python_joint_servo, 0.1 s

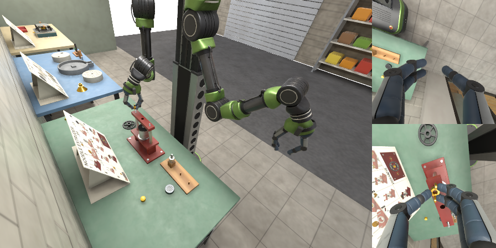R joints -56 -1 127 -39 -105 -129, 338 40 274, 1 0 -100, -98 22 -1, 7, tips 0 -13 145, 12 14 146, -12 9 146. L joints 88 25 113 -11 -99 -168, 83 743 380, 0 0 -100, -26 97 0, 30, tips 0 24 146, 12 -23 147, -12 -23 147. Torso joints 717. Base. Camera 693 789 856, -55 -52 -65, -74 67 9
right.servo_j([-0.973, -0.011, 2.219, -0.673, -1.834, -2.256])
right.gripper.move(0.007)
right.move_thumb(0.000, -0.013, 0.145)
right.move_index(0.012, 0.014, 0.146)
right.move_middle(-0.012, 0.009, 0.146)
left.servo_j([1.528, 0.440, 1.970, -0.194, -1.727, -2.934])
left.gripper.move(0.030)
left.move_thumb(0.000, 0.024, 0.146)
left.move_index(0.012, -0.023, 0.147)
left.move_middle(-0.012, -0.023, 0.147)
torso.move(0.717)
base.move(0.000, 0.000, 0.000)

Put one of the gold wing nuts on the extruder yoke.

right.servo_j([-0.979, -0.014, 2.208, -0.668, -1.824, -2.245])
right.gripper.move(0.000)
right.move_thumb(0.000, -0.005, 0.142)
right.move_index(0.012, 0.006, 0.143)
right.move_middle(-0.012, 0.003, 0.144)
left.move_thumb(0.000, 0.025, 0.146)
left.move_index(0.012, -0.023, 0.146)
left.move_middle(-0.012, -0.023, 0.146)
